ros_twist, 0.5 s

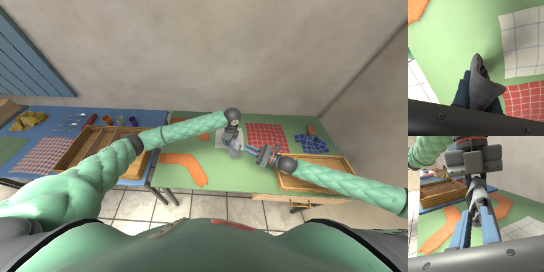R 544 -239 1029, 51 86 -5, 86 -50 11, 16. L 602 -150 1000, -2 -5 -100, 86 -51 0, 14. Base. Head 0 52. Camera 137 -6 1667, 61 0 -79, 0 -100 0

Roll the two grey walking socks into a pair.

right_twist: {linear: {x: 0.000, y: 0.000, z: 0.000}, angular: {x: 0.00, y: 0.00, z: 0.00}}
right_gripper: {position: 0.016}
left_twist: {linear: {x: 0.000, y: 0.000, z: 0.000}, angular: {x: 0.00, y: 0.00, z: 0.00}}
left_gripper: {position: 0.010}
cmd_vel: {linear: {x: 0.000, y: 0.000}, angular: {z: 0.000}}
head: {pan: 0.00, tilt: 0.00}
